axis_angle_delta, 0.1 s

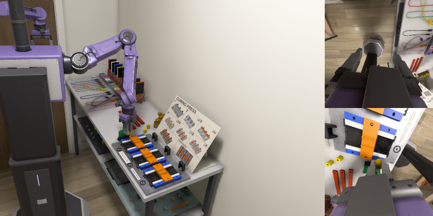R -88 -473 86, 1 0 -100, -64 77 0, 18. L 515 -46 374, 0 0 -100, 0 -100 0, 94. Base. Camera -1299 -196 923, 82 -32 -48, -32 -94 9

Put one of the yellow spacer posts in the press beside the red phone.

right position: -4.4 4.8 -1.8; rotation: -0.02 0.02 1.00 15.5; gripper: 0.0
left position: 0.0 0.0 0.0
base: 0.0 0.0 0.0
